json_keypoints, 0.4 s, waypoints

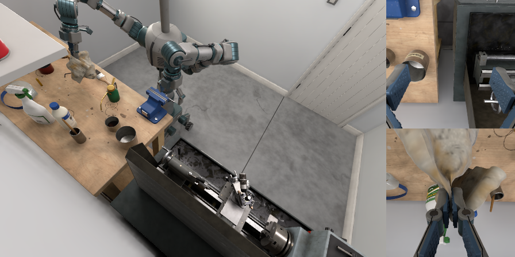R 507 -179 1183, 29 2 -96, -9 100 0, 2. L 410 378 1233, 0 0 -100, 0 100 0, 96. Base. Camera 836 707 1837, -50 -22 -84, -59 80 15
{"right": {"points": [472.3, -182.3, 1297.8, 508.2, -190.6, 1183.1, 506.2, -168.3, 1183.0]}, "left": {"points": [410.3, 377.4, 1353.4, 410.1, 435.5, 1233.5, 410.1, 319.5, 1233.3]}, "base": [0.0, 0.0, 0.000]}

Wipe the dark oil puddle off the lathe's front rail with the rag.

{"right": {"points": [472.6, -180.7, 1297.9, 508.4, -187.9, 1183.2, 506.6, -168.0, 1183.1]}, "left": {"points": [410.7, 379.2, 1352.7, 410.5, 437.1, 1232.6, 410.5, 321.1, 1232.7]}, "base": [-13.6, 119.3, 0.000]}
